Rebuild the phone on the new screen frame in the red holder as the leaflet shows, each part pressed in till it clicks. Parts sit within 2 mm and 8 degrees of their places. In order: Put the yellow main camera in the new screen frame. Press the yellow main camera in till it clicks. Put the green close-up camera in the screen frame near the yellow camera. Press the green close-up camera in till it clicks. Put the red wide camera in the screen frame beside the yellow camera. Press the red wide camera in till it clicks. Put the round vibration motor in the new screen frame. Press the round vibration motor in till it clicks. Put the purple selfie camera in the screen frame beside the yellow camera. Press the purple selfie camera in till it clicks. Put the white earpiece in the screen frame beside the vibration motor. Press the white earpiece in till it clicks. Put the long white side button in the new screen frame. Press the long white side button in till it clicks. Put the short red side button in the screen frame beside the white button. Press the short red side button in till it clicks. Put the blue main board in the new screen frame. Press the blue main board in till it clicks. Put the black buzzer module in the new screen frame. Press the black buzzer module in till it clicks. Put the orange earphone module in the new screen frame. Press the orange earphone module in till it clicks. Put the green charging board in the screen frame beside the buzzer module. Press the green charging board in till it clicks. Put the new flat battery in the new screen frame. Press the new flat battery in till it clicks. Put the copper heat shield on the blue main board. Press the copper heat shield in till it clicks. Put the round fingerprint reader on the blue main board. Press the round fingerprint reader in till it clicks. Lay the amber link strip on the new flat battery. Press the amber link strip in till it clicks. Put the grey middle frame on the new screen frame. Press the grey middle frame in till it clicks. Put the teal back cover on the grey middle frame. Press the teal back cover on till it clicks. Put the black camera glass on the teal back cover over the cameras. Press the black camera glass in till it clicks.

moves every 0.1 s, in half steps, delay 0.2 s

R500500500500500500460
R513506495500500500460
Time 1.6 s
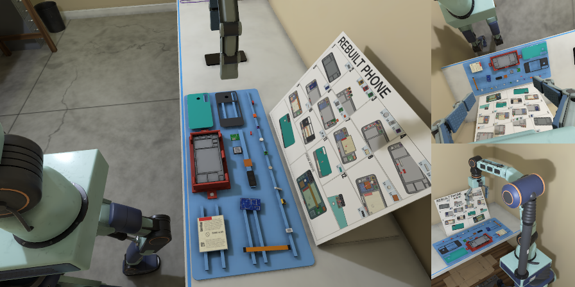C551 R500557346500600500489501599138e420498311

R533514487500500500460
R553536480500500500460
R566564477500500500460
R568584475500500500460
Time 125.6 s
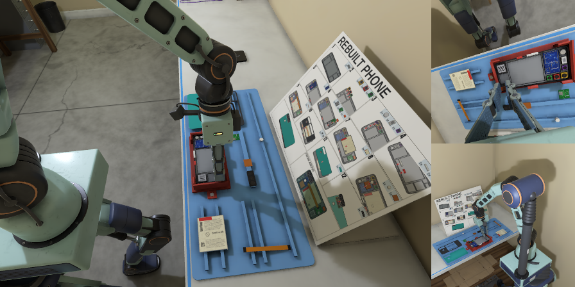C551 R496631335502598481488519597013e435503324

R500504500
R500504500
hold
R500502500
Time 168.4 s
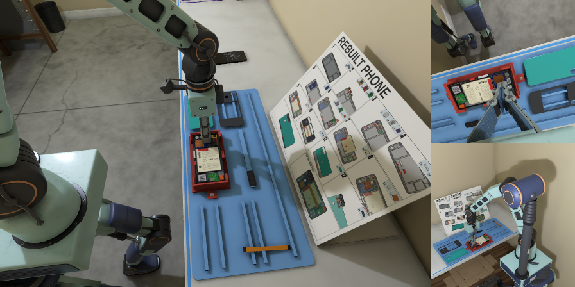C551 R488633365501600500488500599000e435504328

R500508500
hold
hold
R504494491500500502513
R511482478
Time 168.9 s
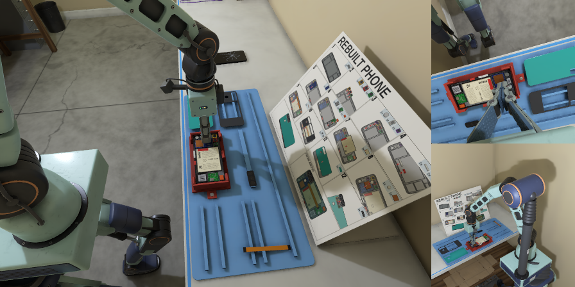C551 R488633365501600500488500599000e434504327

R524476452499502504500
R534478427499502506500
R543486413500502508500
R543492409500502508500
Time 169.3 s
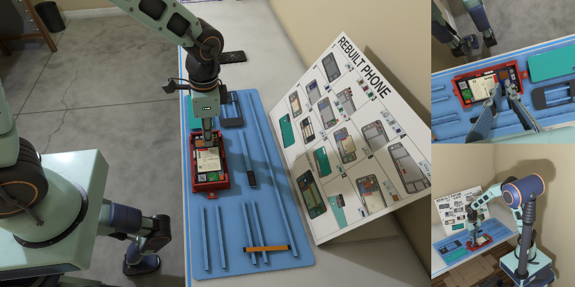C551 R491630357498600499489501599019e434503323

R543496409498502508500
R543496411498502508500
R543498409498502508500
R543502409498502508500
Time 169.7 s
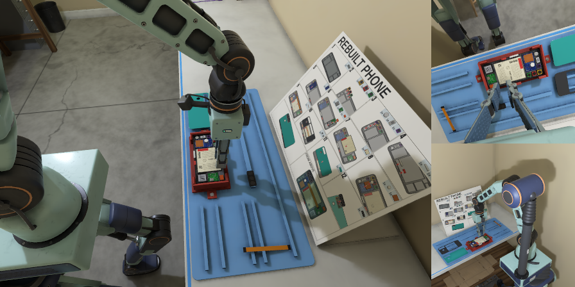C551 R499628340493600499490500600019e438503319

R543504411498500508500
R543506409496500507500
R543508409496502507500
R543510411499502506500
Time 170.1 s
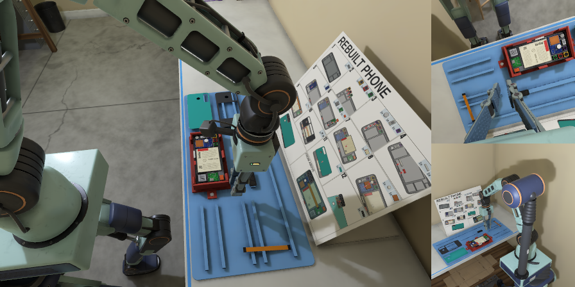C551 R509628318485599499491500600019e449508314

R541514412499502506500
R538516418499502506500
R529518439
R518518461
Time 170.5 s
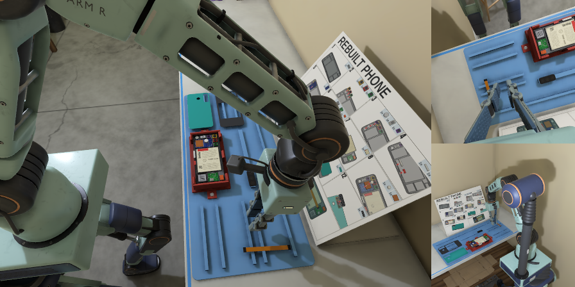C551 R517630301481598498492500600019e458512311

R508512483
R503504495
R500500500
hold
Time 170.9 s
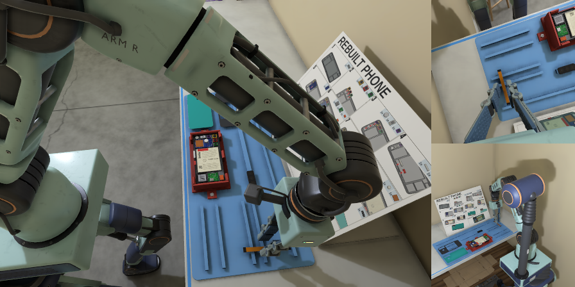C551 R521633291479598498493500600019e464517307

hold
R502504500
R504508501
R506512501
R504512501
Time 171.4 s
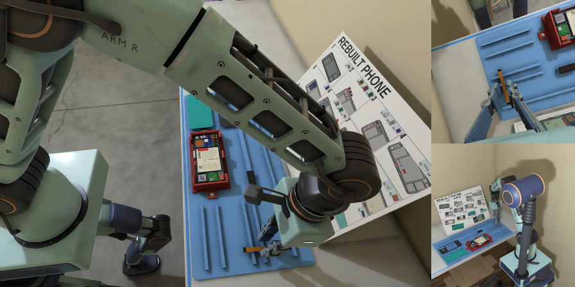C551 R521633291479598498493501600019e464517307

R500512500
R500512500
R500510500e505506507
R500508500
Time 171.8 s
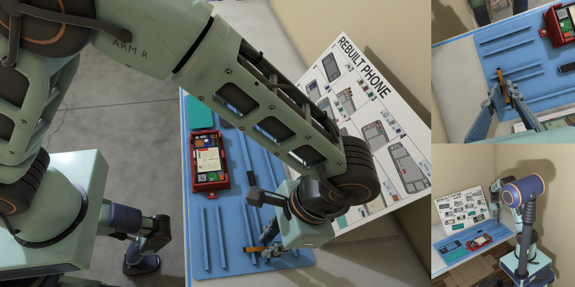C551 R522636291479598498493501600019e465518307

R500506500
hold
hold
R500504500500498500489
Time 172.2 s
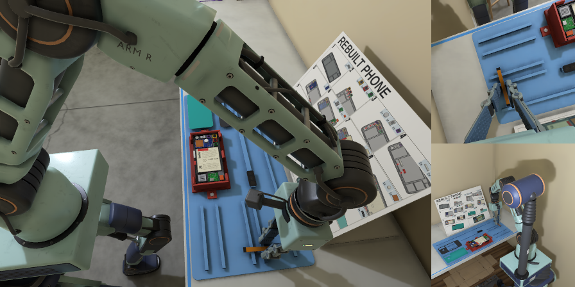C551 R522637291479598498493501600019e466519308

hold
hold
R500502502
hold
hold
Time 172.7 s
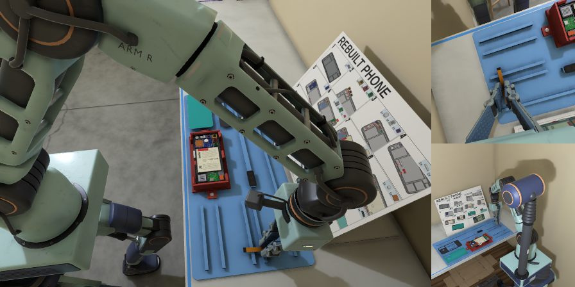C551 R522638291479598497492501600008e466519308

R496482507500508500500
R492466517500518500500
R480460539498536498500
R465464562498556498500
R457472577496564497500
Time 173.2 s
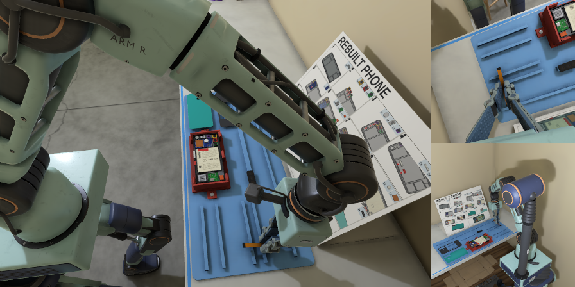C551 R521633294480598499502501600008e462515310

R457480581498566498500
R456488583498566498500
R455494580498566498500
R454496582498566498500
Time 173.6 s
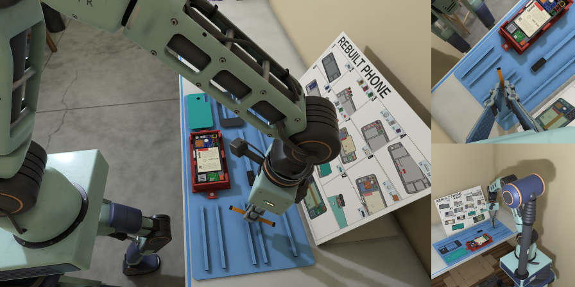C551 R513628308484598506542502591008e453510314

R454498584498566498500
R454502582498566498500
R455506580498566498500
R457510579498564498500
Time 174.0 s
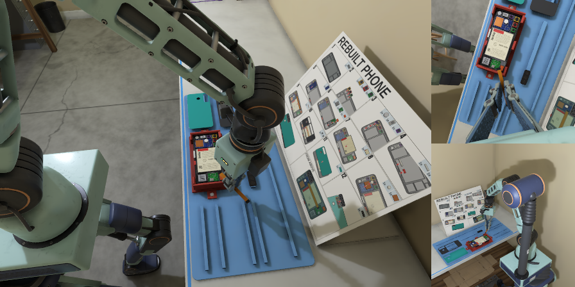C551 R502627328492599511583501555008e437503318

R457514577498558500500
R467516561500536500500
R477516540
R490510520
